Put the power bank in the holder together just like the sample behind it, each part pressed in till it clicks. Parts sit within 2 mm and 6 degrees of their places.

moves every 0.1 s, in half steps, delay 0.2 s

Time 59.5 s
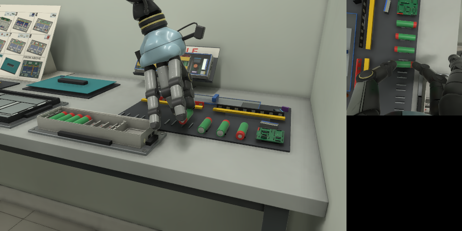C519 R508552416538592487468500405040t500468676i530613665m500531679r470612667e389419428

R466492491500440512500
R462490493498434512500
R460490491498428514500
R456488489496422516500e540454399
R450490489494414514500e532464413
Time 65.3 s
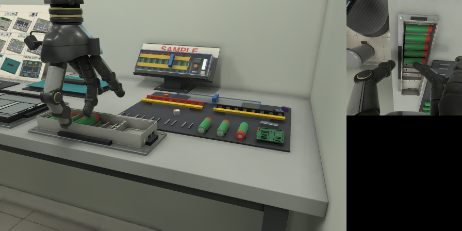C519 R451551400501600500536500593045t500465676i530624657m500533678r470625657e403382365

R502516502
R502522506500498502500
R502520506
R502516504m500502501
Rm500504502
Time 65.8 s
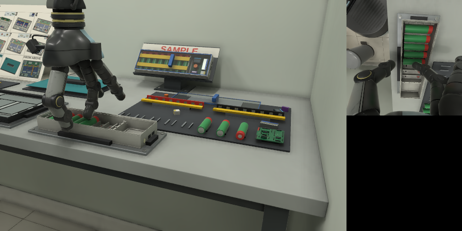C519 R451554400500600500535500594043t500465676i530624657m500531677r470625657e406383366

Rm500506503
Rm500507503
hold
R500500498t500498500m500511504
R500482494m500512504
R524472498500502506500m500513503
R566472507504500512500m500504500
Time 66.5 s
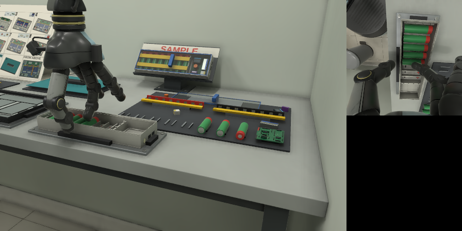C519 R452554401500600501535499594043t500464676i530624657m500530677r470625657e407384366

R608482516506500518500m500497499
R630486522506500522500m500495498
R636488523508500522500m500496499e600558494
R638492523508500522500
R636500523508502522500
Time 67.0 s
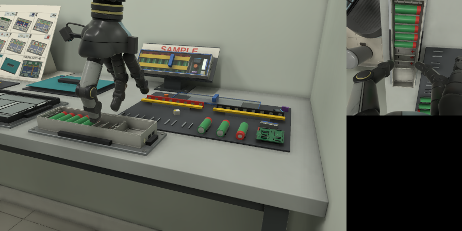C519 R469549403490599504535500594052t500463676i530624657m500537679r470625657e417388362

R632506523508502520500m500499500
R628512522508500520500
R622514520508500518500e594600510
R610518518508502518500e584600512
R584522516506502512500
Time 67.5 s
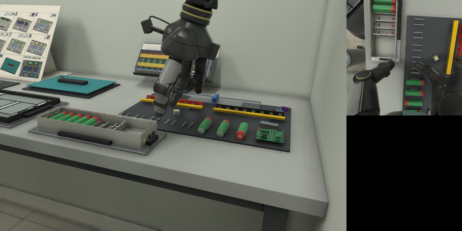C519 R502548409471595510535501594050t500463676i530624657m500535678r470625657e443408361

R558522511504500508500
R528516505
hold
R500500500
hold
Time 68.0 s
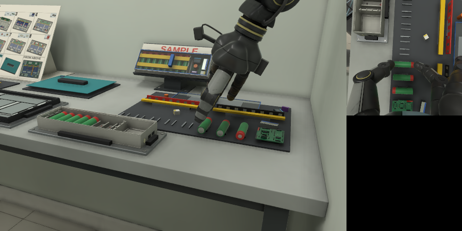C519 R521553412461591514535501594049t500463676i530624657m500535678r470625657e458427364

hold
hold
R500502500
R500512502502502500500
R502522502
R502518500502500500500
